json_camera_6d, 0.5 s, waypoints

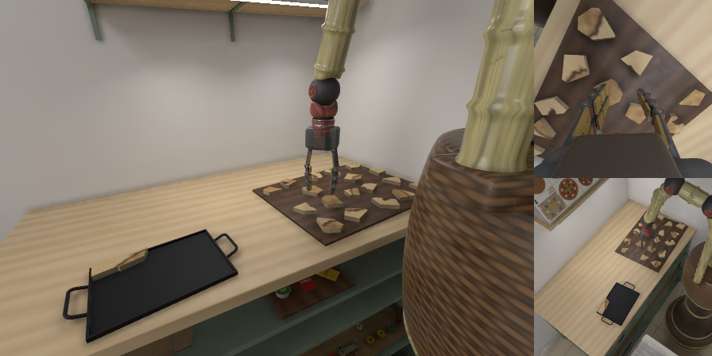R 166 22 784, 4 93 36, -93 -9 35, 58. Base. Camera 385, -5 -93 -36
{"arm": {"position": [0.166, 0.022, 0.784], "rotation": [-0.360, 0.351, -0.864, -0.932, -0.094, 0.350], "gripper": 0.058}, "base": [0.000, 0.000, 0.000]}

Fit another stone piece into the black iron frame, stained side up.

{"arm": {"position": [0.280, 0.003, 0.838], "rotation": [-0.200, 0.367, -0.909, -0.979, -0.031, 0.203], "gripper": 0.058}, "base": [0.000, 0.000, 0.000]}
